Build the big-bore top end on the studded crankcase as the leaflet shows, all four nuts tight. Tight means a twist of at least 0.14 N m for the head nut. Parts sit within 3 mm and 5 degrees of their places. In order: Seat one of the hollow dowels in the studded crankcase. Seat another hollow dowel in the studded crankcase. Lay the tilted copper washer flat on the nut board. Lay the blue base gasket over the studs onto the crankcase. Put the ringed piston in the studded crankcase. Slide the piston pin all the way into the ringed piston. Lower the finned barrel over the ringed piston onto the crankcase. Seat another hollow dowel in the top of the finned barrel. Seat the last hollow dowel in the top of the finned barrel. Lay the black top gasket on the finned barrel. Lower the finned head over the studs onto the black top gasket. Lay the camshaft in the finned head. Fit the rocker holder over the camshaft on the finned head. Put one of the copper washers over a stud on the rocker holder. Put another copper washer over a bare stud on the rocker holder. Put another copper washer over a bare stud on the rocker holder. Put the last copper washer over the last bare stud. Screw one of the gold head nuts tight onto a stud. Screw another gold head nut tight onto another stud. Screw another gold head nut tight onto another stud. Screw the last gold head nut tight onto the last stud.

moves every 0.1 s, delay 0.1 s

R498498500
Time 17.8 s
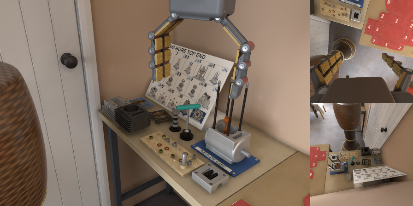C526 R519544352499600500579500439132e442405359

B500497500
B499488500
R500499499 B497477500
B496468500
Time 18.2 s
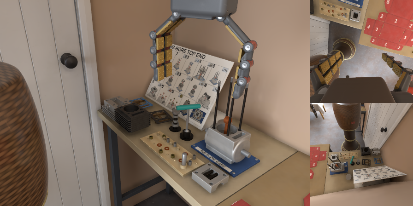C526 R521544351500600499579500439132e444405358

B495461499
B495458499
B495460500
B496465500
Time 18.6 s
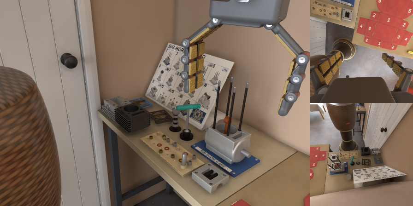C526 R535545337499600500579501439132e455405346

B496472500
B498482500
hold
hold
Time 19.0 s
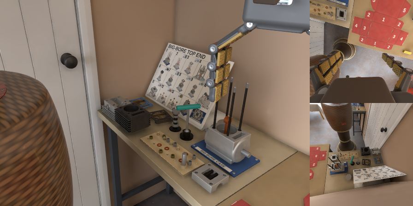C526 R542544330499600500579501439132e463405338

hold
hold
hold
hold
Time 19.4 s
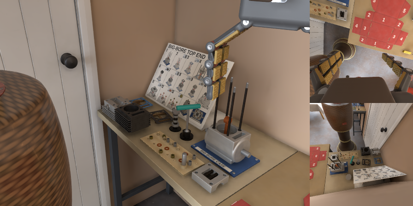C526 R541544331499600500579500439132e464405338

hold
hold
hold
hold
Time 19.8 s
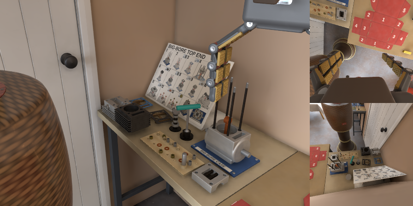C526 R542544330499600500579501439132e464405338

R498504510500498500460
R497510522499496501460
R496516535498495501460
R496520545498493501500
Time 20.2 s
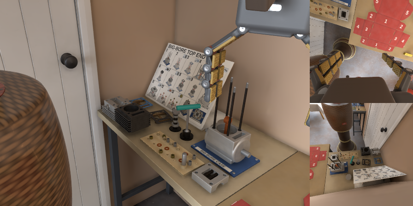C526 R541548337498600499582501442132e465406340

R494524553498491501500
R494526556498491501460
R494527557498491501460
R494527556498491501460
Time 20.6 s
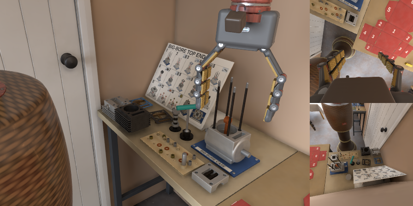C526 R539561363496600493589500455103e474413354

R494527556498491501460
R494527557499491501460
R495526558499491501460
R495526557498491501460
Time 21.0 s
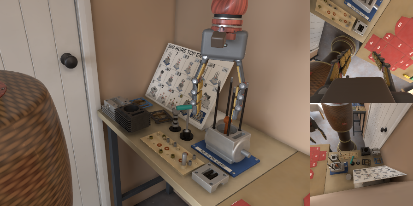C526 R538572385496599489594500465071e479420366

R495527557498490500460
R495527557498490500463
R495524553498491500500
R495522548499493500500
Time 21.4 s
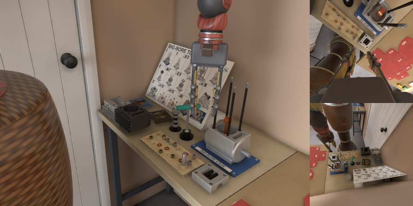C526 R536584410496598483598500480034e483432384

R496517537500494500500
R497511526500495500500
R499504513
R499500503
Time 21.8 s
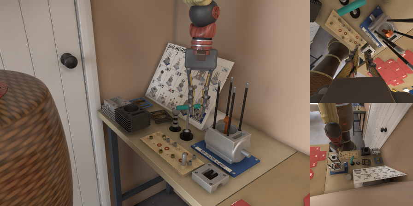C526 R535592426497598480599500488020e484442397

hold
hold
hold
hold
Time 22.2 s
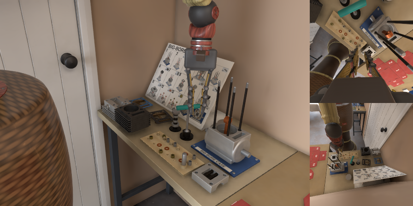C526 R535592425498598481599500488020e484442397

hold
R499497499
hold
hold
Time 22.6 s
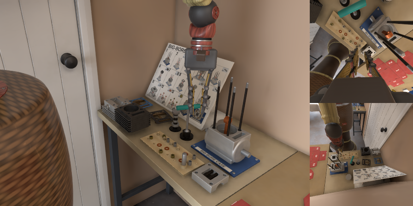C526 R535591426498598481599500488020e484441397

hold
hold
R499502500e502508503
R499508499e502514503
R498515499e502521503
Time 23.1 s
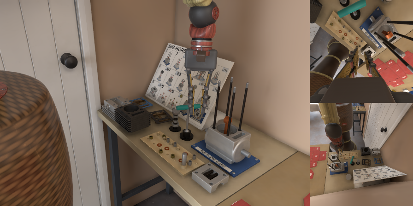C526 R535593425498598481599500488020e484443397

R499520499e502526503
R499524499e503529504
R499523499e503528504
R499520500e502526503
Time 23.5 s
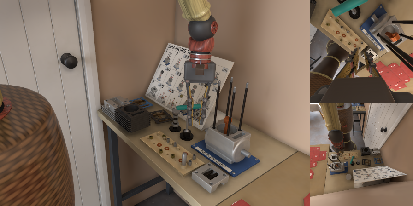C526 R535603425497598481599500488020e484451397

R499520500e502526503
R499519499e502525503
R499517499e502523503
R499515499e502521502
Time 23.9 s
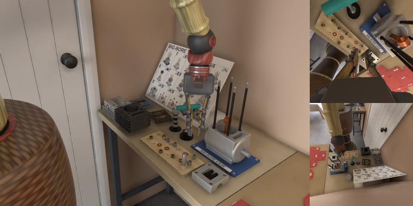C526 R535613425498598481599500488020e485463397

R499516499e502522503
R499516499e502522503
R499515500e502522503
R499515500e501521503
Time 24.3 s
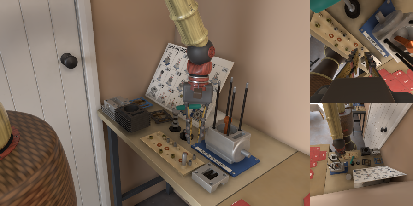C526 R535620425498598481599500488020e485468397

R499515499e502522503
R499514499e502521502
R499509500e500517501
R499503500e500511502
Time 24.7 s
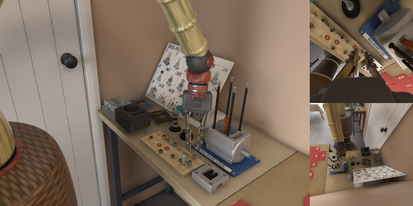C526 R535627425498598481599500488020e484476397

hold
hold
hold
hold
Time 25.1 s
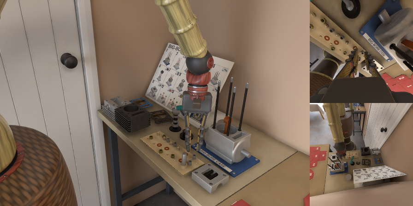C526 R535627426498598481599500488020e484477397

R501505498
R502511497
R502512498
R501509499
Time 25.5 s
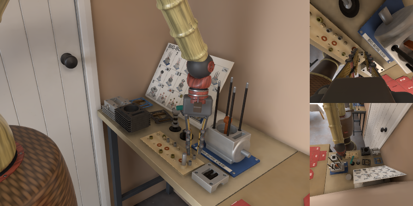C526 R536631425497598481599500488020e485479397

R499505500
R498501499
hold
R499498499500500500480
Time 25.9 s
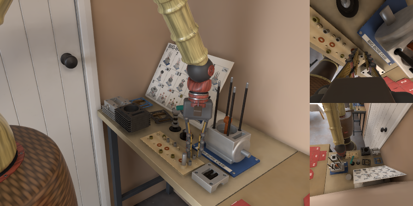C526 R536633425498598481599500488020e486482398

hold
hold
hold
hold
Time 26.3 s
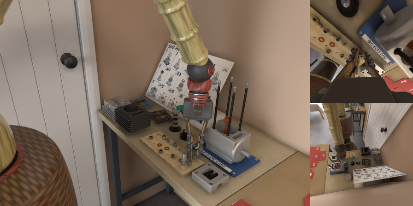C526 R536633425497598481599500488013e486482398

hold
hold
hold
hold
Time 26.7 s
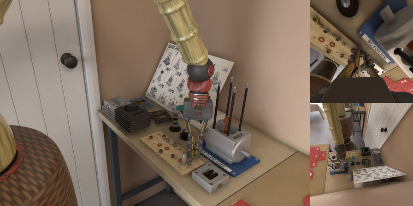C526 R536633425497598481599500488010e486482398

hold
R499487500
R499474500500498500500
R500458500500490500500
